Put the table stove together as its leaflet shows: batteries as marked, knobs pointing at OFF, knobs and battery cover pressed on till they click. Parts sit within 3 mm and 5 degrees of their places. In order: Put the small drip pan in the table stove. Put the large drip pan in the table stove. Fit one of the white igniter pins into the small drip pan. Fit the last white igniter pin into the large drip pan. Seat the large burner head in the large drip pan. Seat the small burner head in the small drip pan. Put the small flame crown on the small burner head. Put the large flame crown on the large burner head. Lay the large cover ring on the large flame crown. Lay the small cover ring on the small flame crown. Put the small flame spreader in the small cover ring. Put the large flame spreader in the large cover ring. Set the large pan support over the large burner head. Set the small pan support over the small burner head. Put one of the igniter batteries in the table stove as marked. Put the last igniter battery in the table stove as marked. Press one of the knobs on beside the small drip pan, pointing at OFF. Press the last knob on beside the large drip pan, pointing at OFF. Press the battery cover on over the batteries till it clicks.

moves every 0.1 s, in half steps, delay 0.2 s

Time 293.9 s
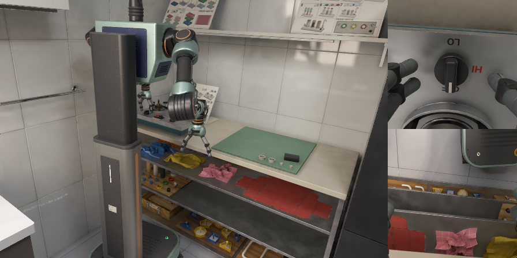C521 R509647562500600500409500542126t500425646i512574647m488574647e492570487 L421643719504600499417504556075t500547645i512455647m488456647e392582645

L501442498502500504500
L501422498
L504426498500500503500
L501446498500500503500
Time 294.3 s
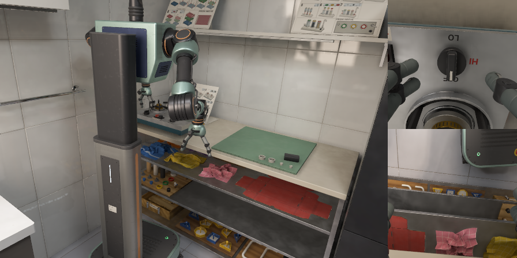C521 R509647562500600500409500542126t500425646i512574647m488574647e492570487 L421637719502600500417502556073t500546646i512456646m488456647e392582645

L501468498500500503500
hold
hold
hold
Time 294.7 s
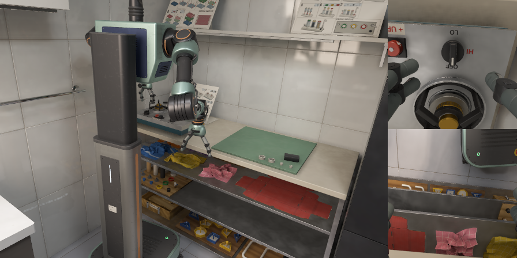C521 R509647562500600500409500542126t500425646i512574647m488574647e492570487 L422625719500600500417500556073t500546646i512456646m488456647e393581646

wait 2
B501496496
B502489489
B503480480
B504471471
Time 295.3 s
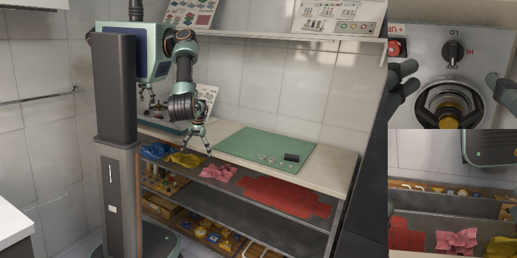C521 R509647562500600500409500542126t500425646i512574647m488574647e492570487 L422625719500600500417500557073t500546646i512456646m488456647e393581646

B505462462
B506455455
B506448448
B507441441
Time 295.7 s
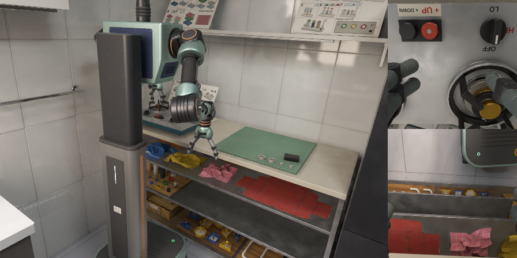C521 R520647553500600500413500549126t500425646i512574647m488574647e498570479 L445625716501600500422500563073t500546646i512456646m488456647e411581645

B507436435
L502496494 B507432432
B507429429
B507426425
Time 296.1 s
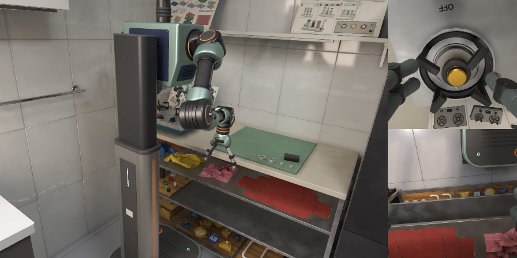C521 R540647531500600500422500563126t500425646i512574647m488574647e506570461 L493625703500600500433500575073t500546646i512456646m488456647e448581639

B507427425
B507426425
B508427427
B508429429
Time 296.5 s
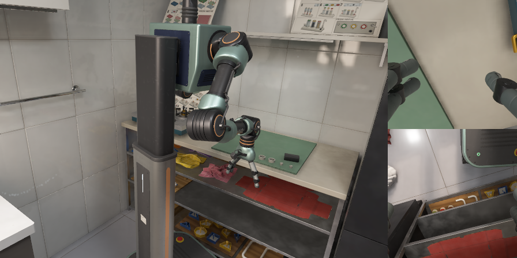C521 R560647497500600500437500578126t500425646i512574647m488574647e512570436 L551625676500600500450500587073t500546646i512456646m488456647e492581623

B507433432
B506439438
B506444442
B506452451
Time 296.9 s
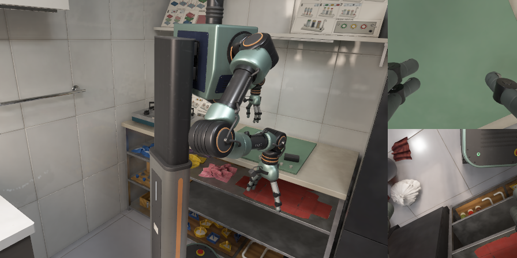C521 R573648461500600500454500589126t500425646i512574647m488574647e513570412 L600625639500600500469500595073t500546646i512456646m488456647e532581599

B506458457
B505465464
B504474473
B502483483
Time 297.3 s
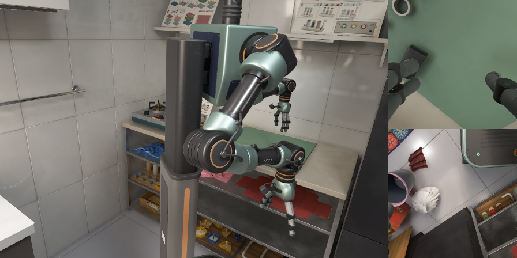C521 R577647434500600500467500595126t500425646i512574647m488574647e511570394 L629625605500600500483500599073t500546646i512456646m488456647e557581576

B501492492
hold
hold
hold
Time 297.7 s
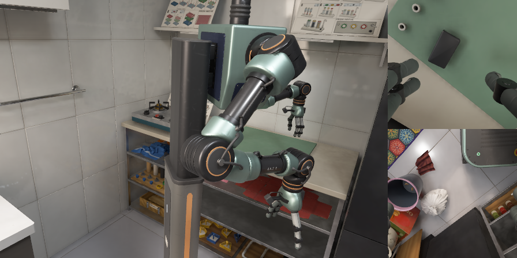C521 R578648423500600500473500596126t500425646i512574647m488574647e509570388 L640625591500600500489500599073t500546646i512456646m488456647e565581567

hold
hold
hold
hold
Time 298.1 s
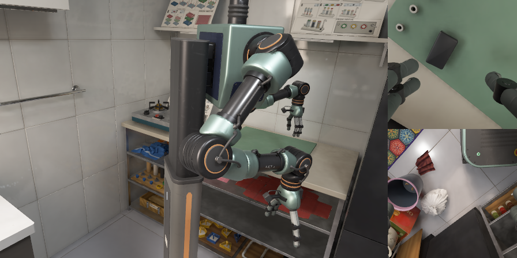C521 R577647425500600500473500596126t500425646i512574647m488574647e509570388 L639625593500600500489500599073t500546646i512456646m488456647e565581567

hold
L498506499500504500500
L501516496500508500500
L503530492500516500500
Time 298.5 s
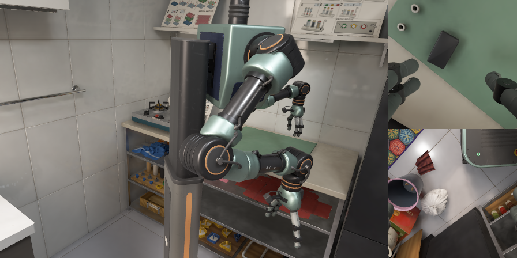C521 R577647424500600500473500596126t500425646i512574647m488574647e509570388 L639625592500600500489500599073t500546646i512456646m488456647e565581567

L503540492500520500500
L504550491500524500500
L506556489500528500500
L506558489501528498500
